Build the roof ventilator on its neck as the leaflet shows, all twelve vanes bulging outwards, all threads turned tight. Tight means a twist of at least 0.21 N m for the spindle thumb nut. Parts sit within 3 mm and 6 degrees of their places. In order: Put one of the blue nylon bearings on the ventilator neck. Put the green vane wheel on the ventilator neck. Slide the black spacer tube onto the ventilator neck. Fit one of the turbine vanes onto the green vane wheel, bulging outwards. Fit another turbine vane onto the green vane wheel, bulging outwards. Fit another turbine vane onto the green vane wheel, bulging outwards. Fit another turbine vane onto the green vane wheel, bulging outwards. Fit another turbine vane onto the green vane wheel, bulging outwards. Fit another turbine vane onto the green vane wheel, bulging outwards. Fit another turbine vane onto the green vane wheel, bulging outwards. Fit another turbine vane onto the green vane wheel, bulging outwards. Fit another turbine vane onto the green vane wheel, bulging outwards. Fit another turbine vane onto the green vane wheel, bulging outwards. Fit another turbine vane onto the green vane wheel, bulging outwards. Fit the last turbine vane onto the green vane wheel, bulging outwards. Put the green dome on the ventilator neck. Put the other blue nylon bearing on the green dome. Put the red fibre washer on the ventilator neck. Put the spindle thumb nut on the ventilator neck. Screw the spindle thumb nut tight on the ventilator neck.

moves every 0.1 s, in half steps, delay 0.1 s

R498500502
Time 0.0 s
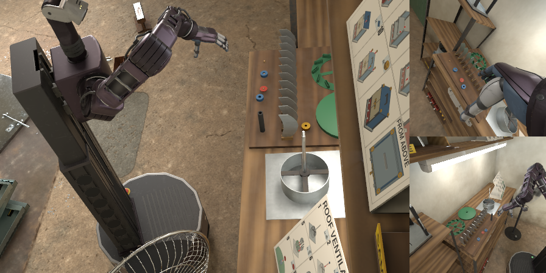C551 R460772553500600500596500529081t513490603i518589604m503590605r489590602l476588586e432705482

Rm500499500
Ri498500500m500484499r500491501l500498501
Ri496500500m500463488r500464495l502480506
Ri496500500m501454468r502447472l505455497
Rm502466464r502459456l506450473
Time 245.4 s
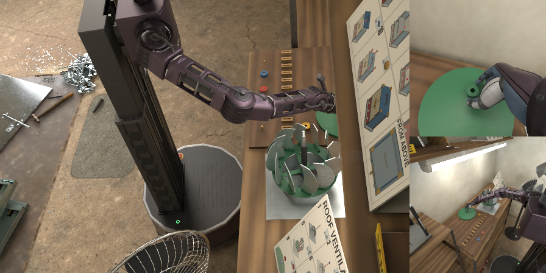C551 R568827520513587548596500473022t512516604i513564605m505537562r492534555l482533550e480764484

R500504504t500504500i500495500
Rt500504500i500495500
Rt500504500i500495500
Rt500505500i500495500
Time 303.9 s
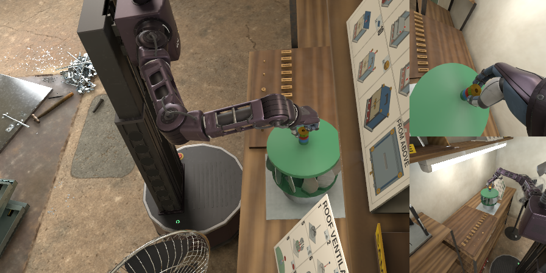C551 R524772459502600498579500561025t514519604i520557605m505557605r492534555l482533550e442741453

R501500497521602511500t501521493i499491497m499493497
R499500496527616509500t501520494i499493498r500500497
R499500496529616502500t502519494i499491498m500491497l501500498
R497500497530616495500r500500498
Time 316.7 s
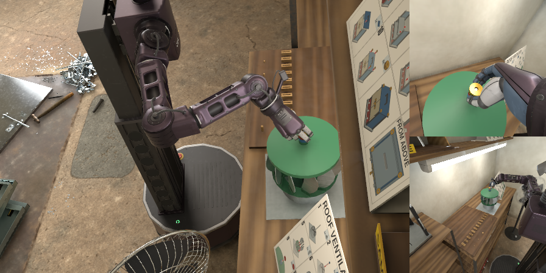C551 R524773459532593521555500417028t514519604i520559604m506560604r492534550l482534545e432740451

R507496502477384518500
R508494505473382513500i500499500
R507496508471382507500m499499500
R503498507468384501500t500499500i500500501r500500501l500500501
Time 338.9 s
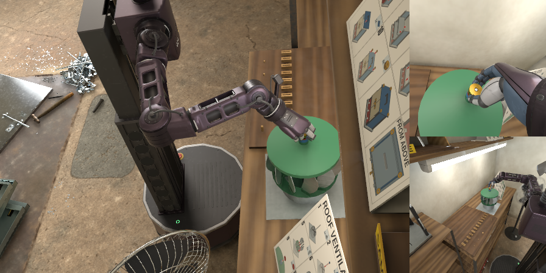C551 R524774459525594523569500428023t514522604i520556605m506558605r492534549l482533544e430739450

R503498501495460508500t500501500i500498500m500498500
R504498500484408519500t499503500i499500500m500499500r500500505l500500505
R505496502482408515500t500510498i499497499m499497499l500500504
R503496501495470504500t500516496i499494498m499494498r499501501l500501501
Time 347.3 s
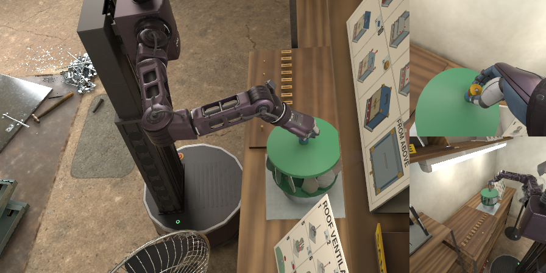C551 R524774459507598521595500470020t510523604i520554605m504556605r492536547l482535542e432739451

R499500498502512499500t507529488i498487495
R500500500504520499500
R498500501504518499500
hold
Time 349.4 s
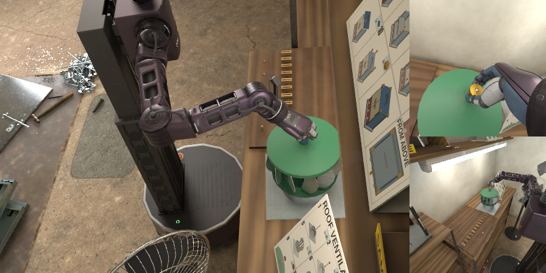C551 R524774459515596524584500446020t510523604i520554605m505557605r492536547l482535542e431739450

R499500503503518497500
R499500503503518497500
hold
hold
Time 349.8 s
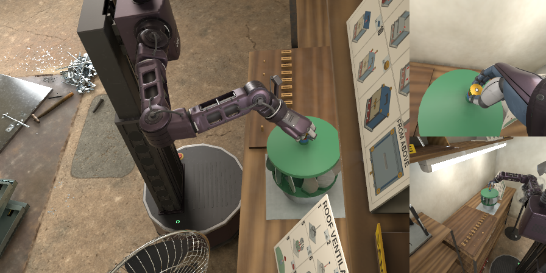C551 R524774459518595524580500440020t511522604i520554605m505557605r492536547l482535542e431739450

hold
R499498503504512499500
R497498503505520496500
R497500503503518497500
Rt513529487
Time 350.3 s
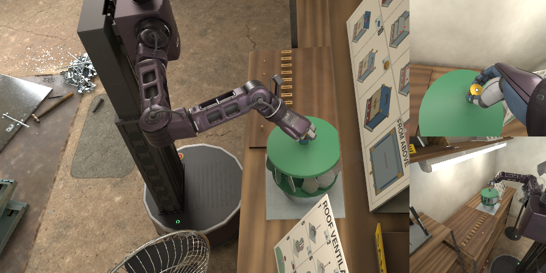C551 R524774459521595524576500435020t511522604i520554605m505557605r492536547l482535542e431739450

hold
hold
R499498503504512499500
R499498503505520496500
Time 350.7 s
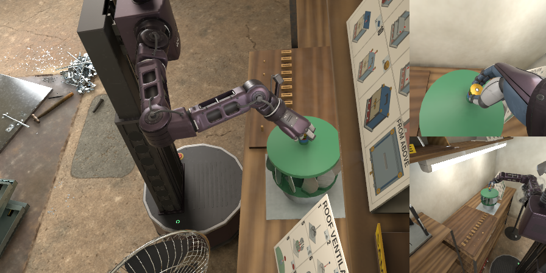C551 R524774459522595524574500433020t512523604i520554605m505557605r492536547l482535542e431739450

R499498503503518497500
hold
hold
R499498503502504499500
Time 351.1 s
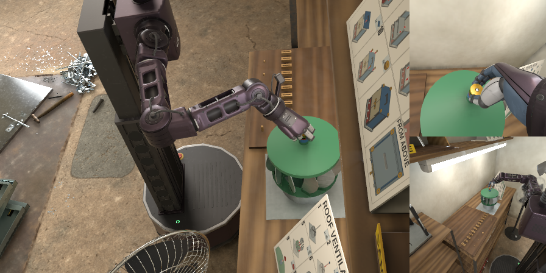C551 R524774459525594523568500427021t512523604i520554605m505558605r492536547l482535542e431739450

hold
hold
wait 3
R498498501t514529488i497485494m499482493
hold
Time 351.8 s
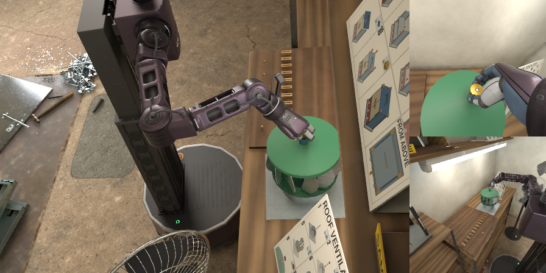C551 R524774459526594524568500427021t512523604i520554605m505558605r492536547l482535542e431739450

hold
R496498501502510499500
R496498501503518497500
Rt492521490i500491496m500486495
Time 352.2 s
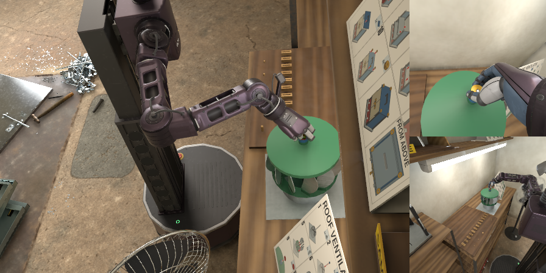C551 R525774459526594523567500426011t524530603i518551604m504556604r492536547l482535542e431739450

Rt491506498i500493498m500489496
Rt491504500
R490498508m500488496
Rt492505498i500491497m500487495
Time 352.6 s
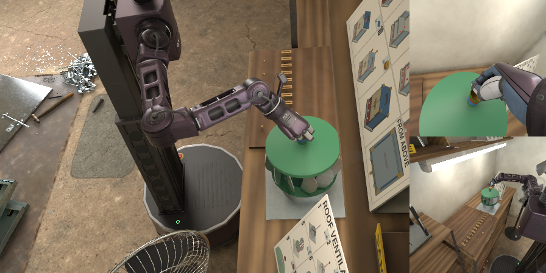C551 R525774459529593523562500422000t525547596i518547603m505551603r492536547l482535542e431739450

Rt492506497i500490496m500486495
Rm499486494
Rt491504499i499491497m498487495
Rt490496502i499496499m498491497r500501498l500501499
Rt489488505i500501501m499495499
Rt489485505i501503501m500497499r500501500l500499500
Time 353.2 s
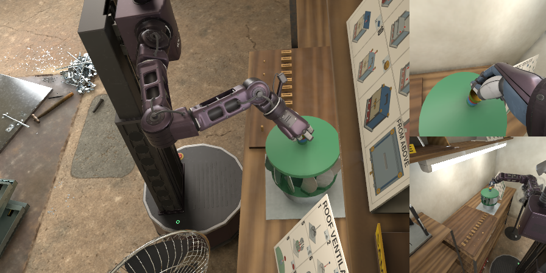C551 R525773458529593523562499422000t525546597i518547604m505551605r492536546l482536542e431739450

Rt490491504i501499500m500494498r500499503l501498502
Rt492501500i499493498m500489496l501499503
Rt496509496i498487495m499485493l500500501
Rt495506498i499489495m499487494r500500501l500500501
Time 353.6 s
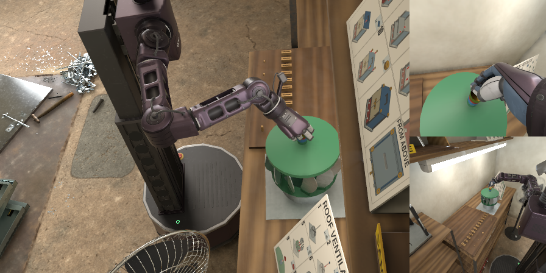C551 R525773459529593523562500422000t523544598i519549605m505551605r492536548l482534543e431739450

Rt493495503i500497498m500494497r500498503l500500501
Rt491484506i501504500m501501499r500497504l501498505
Rt491480507i501505501m500503500r500499505l500499503
Rt489476507m500502500r500500504
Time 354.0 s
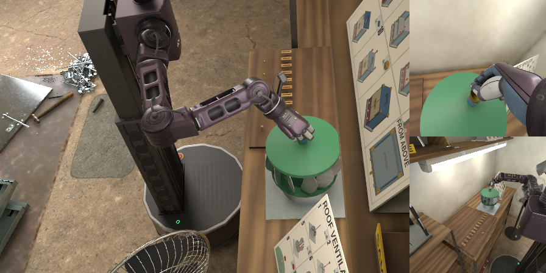C551 R525773459529593523562500422000t523544598i519551605m505553605r492533552l482533547e431739450

Rt487472507l500500501
R490504506499500503500t484468507i500501500r500500502
Rt482467506m500499500l500500501
R490508508t480461504i500503500m500502500l500500501
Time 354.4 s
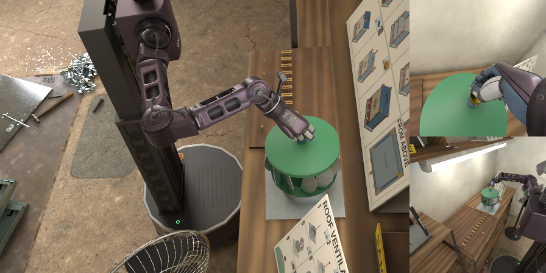C551 R525773458530593522562499421001t521540599i520554606m505554605r492534555l482533548e431739450

Rt479458503l501500502
Rt479457502
Rt479459502m500501500
R488516509t479458500i500503500m500503500
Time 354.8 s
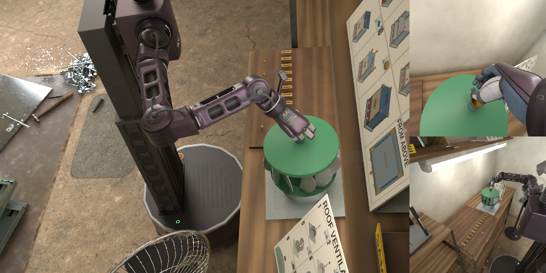C551 R526771458530593522561499421009t517535601i520557606m505556605r492534556l482533550e431739450

Rt480458499
Rt479459498
Rt479461498
R491510504t483472494i500502500m500503500
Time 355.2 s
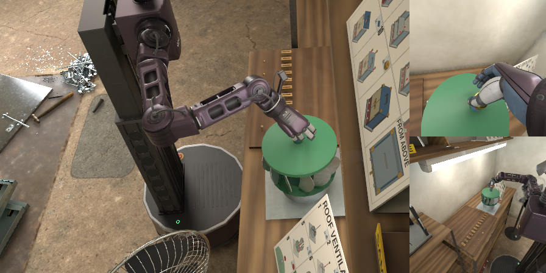C551 R525773459528593523562501421041t504506604i520559606m505559605r492534556l483533550e432739450

R496496501t508505502i500505500m500500499
R501492504t515507504i500500499m500500499r500500499l500500499
R501490504t514520504i499496498m500497498r500500498l500500498
R500490504t508503501i500504500m500507501r499500500l500499500
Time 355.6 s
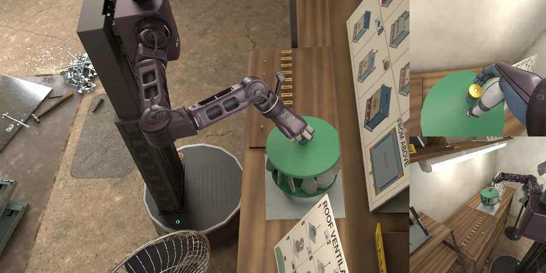C551 R524773459528593522562500421047t507501605i520561605m505560604r492534555l482533550e431739450

R499490503t504507499m500507501r500500501
Rt501496500i500504501m500504501l500500501
Rt501509499i500495499m500495498r500501499l500501499
Rt500504500i500501500m500501500r500501500l500501500
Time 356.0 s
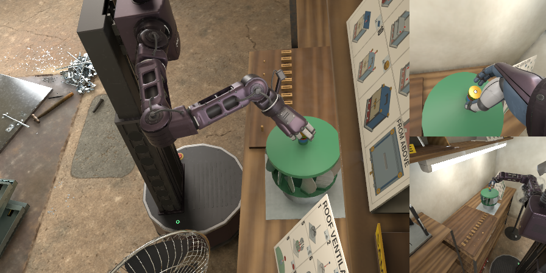C551 R524771459528593522562500421045t512507605i520565605m505565605r492534556l482533550e431739450

Rt501511499i500498500m500498500r500500499
Rt500500499i500504500m500504501r500500501l500499501
Rt500498500i500503500
hold
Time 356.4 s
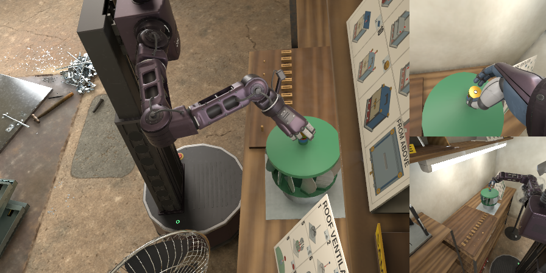C551 R524771459528593522562500421038t513515604i520564605m505565605r492534555l482533550e431739450

R499496503502500499500t500493500i500507500m500506500
R499488503503496497500t500491500i500509500m500509500
R498480501504494494500m500508500
R494474500505490492500i500504500
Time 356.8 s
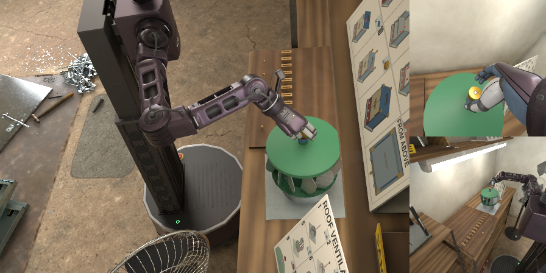C551 R524770459529593524563500422055t513506605i520573605m505573605r492534556l482532550e431739450

R488470502507488491500
R486474503507488491500
R486480503506490493500
R493488503505494496500
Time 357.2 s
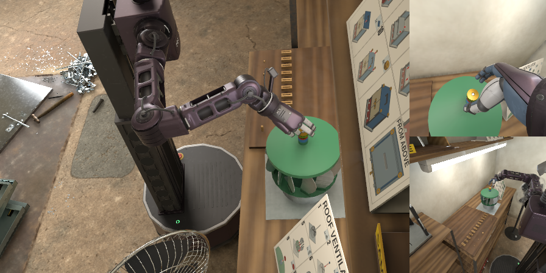C551 R522765459532590530569500427060t513503605i520575605m505575605r492534556l482532550e426737450

hold
hold
R501500502
hold
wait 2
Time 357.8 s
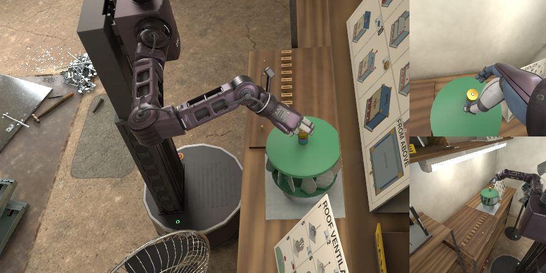C551 R522764459533589532570500428060t513503605i520575605m505575605r492534556l482532550e424736450

R501502502
hold
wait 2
B498500500
B490501500
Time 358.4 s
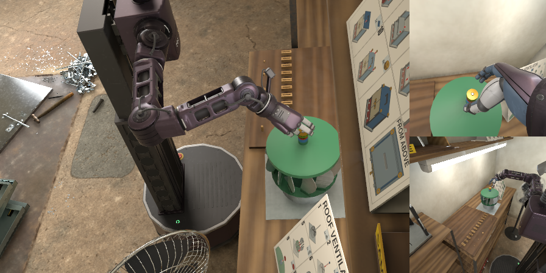C551 R522764459533589532570500428060t513503605i520575605m505575605r492534556l482532550e424736450

B476502500
B461503500
B450504499
B443504499
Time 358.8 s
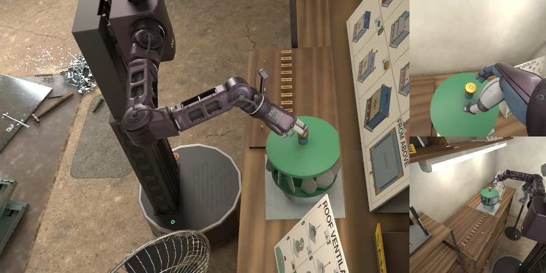C551 R515765460532589532570501428060t513503605i520575605m505575605r492534556l482532550e415736450

B442504499
B449504499
B461504499
B477502500
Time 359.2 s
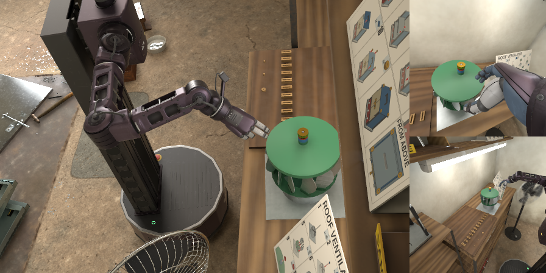C551 R489764461533589532570500428060t513503605i520575605m505575605r492534556l482532550e393736452

hold
hold
hold
hold
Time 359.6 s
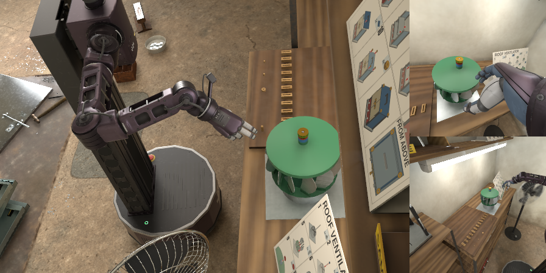C551 R484764461533589532570500428060t513503605i520575605m505575605r492534556l482532550e387736452

hold
hold
hold
hold
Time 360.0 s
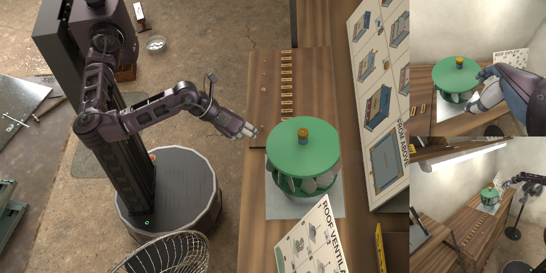C551 R484764461533589532570500428060t513503605i520575605m505575605r492534556l482532550e387736452

hold
Rt500499500i500502500m500498500
Rt500495500i498506500m499483494
Rt500490500i495510500m499469480
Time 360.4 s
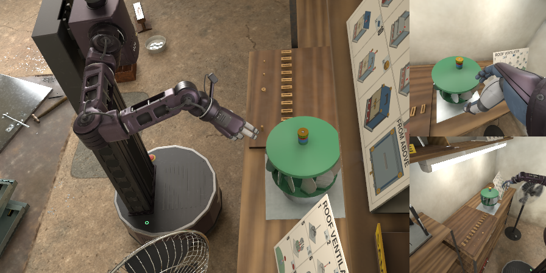C551 R484764461533589532570500428060t513503605i520576605m505575605r492534556l482532550e387736452

Rt500489499i494510499m500467468
Rt500492498i495506498m500480466
Ri498503499m500493482
Ri499502499m501498493
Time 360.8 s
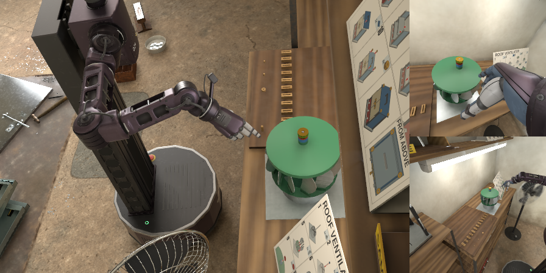C551 R484764461533589532570500428059t513492604i514587604m505538573r492534556l482532550e387736452

Rm501500496
Rt500499500
hold
hold
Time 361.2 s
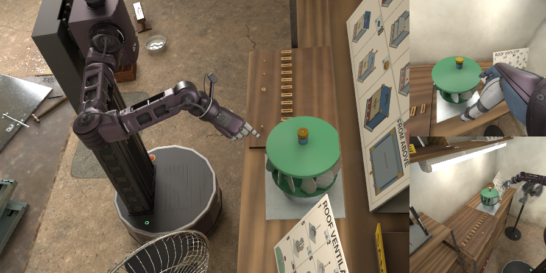C551 R484764461533589532570500428060t513489603i513587605m506537563r492534556l482532550e387736452

Ri500502499
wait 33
R497518497498502494500
R495540491498504488500
R490568485495506481500
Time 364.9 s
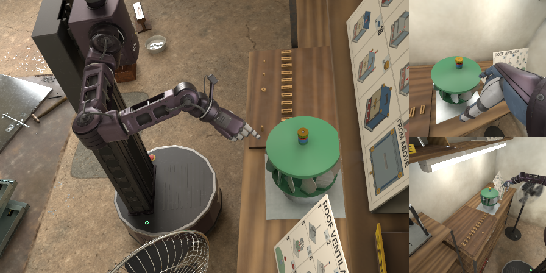C551 R484766461535588531569498428060t513489603i513587605m506537563r492534556l482532550e386736452

R488584479493508477500
R485596478492510473500
R485600478494508472500
R489598483494508474500
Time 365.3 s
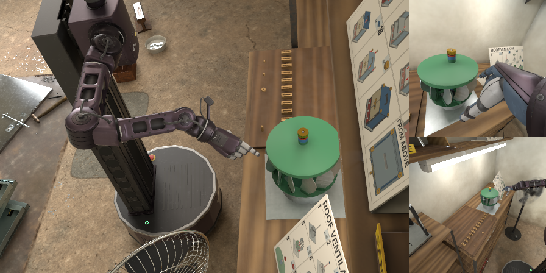C551 R482782456550583525564485424060t513489603i513587604m506537563r492534556l482532550e381734452

R496590489496506478500
R505572502495504483500
R514554514
R521538522498502494500
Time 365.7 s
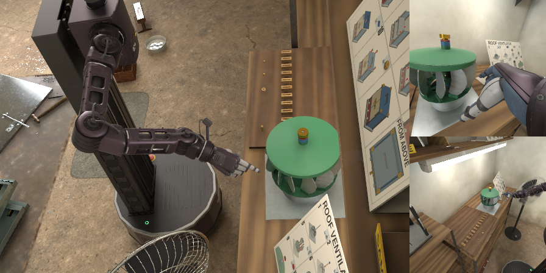C551 R482799454561576522559475423061t513489603i513587604m506537563r492534556l482532550e383738452

R522530524
R519518521
R515506516498500501500
R512500515496500501500
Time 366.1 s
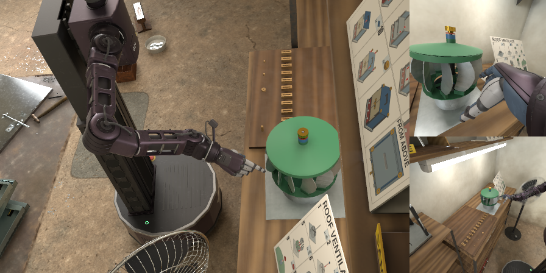C551 R486804458562575521558473423061t513489603i513587604m506537563r492534556l482532550e390742453

R511498513496498501500
R509500512496498500500
R508498510496498500500
hold
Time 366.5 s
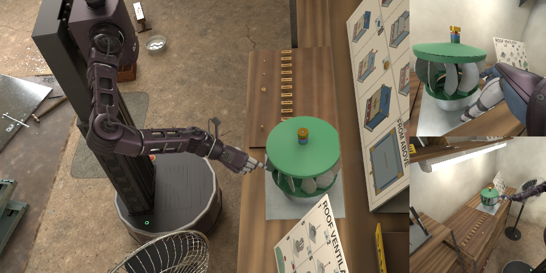C551 R488804460562576519559472424061t513489603i513588604m506537563r492534556l482532550e392743453

hold
hold
hold
hold
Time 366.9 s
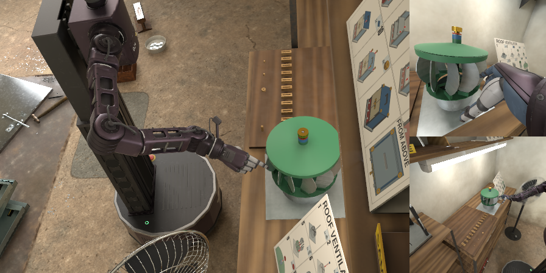C551 R488804460562576519559471425061t513489603i513588604m506537563r492534556l482532550e392744453

hold
R501498502
hold
hold
hold
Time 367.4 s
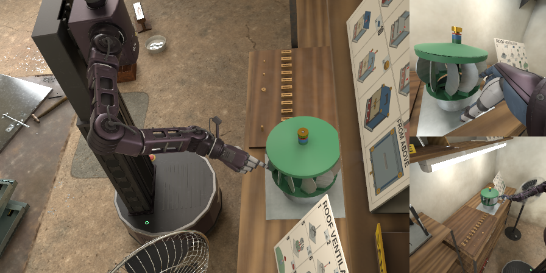C551 R489804460562576519559471425061t513489603i513588604m506537563r492534556l482532550e393744453

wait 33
R498498501
R495498498502502499500
R492498495
R487500494
R481500496
R477500513492496501500
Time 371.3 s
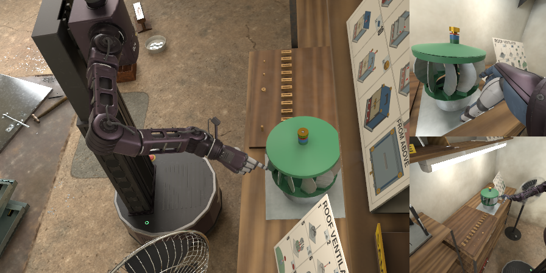C551 R487804459562576519558472424061t513489603i513588604m506537563r492534556l482532550e391743453

R476502531482492503500
R483504543474490504500
R489506543472488505500
R496506540472486505500
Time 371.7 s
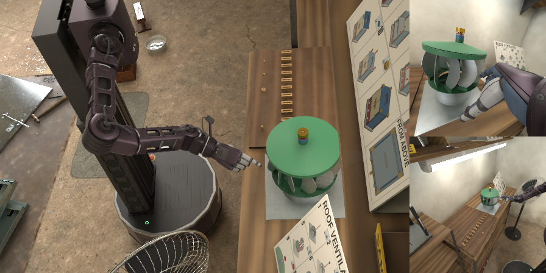C551 R483804463561578514561465429061t513489603i513588604m506537563r492534556l482532550e390743453

R499506537471486503500
R504506533470486501500
R509506529470486501500
R514504518477490502500
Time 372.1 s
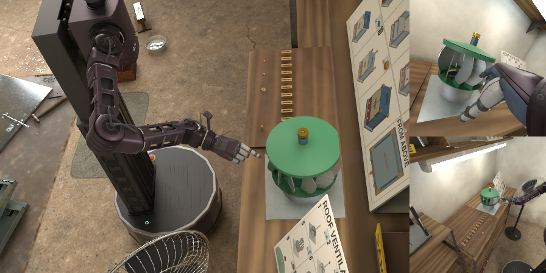C551 R483806470558581504568454443061t513489603i513588604m506537563r492534556l482532550e392745453

R514502509486494501500
R515500505491496499500
R515500505493496498500
R512500504494496500500
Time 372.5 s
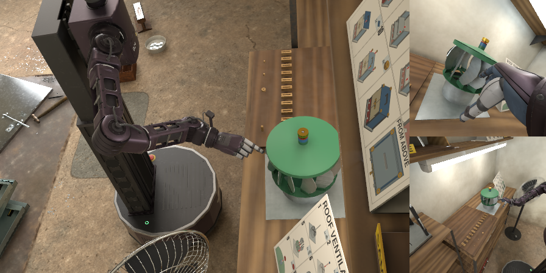C551 R485807472558582497571448452061t513489603i513588604m506537563r492534556l482532550e395747453

R510500505494496500500
hold
hold
hold
